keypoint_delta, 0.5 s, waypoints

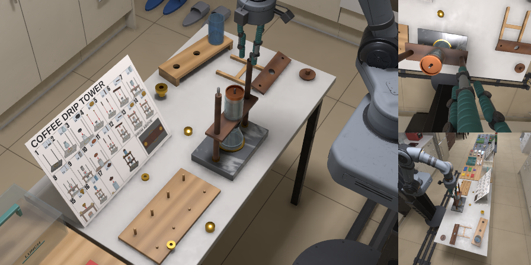R 146 1047 1232, -1 100 0, -30 0 95, 34. Base. Camera 1369, 0 74 67, 100 0 0

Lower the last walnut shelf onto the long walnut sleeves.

R500465500515500457487501542 B500500500
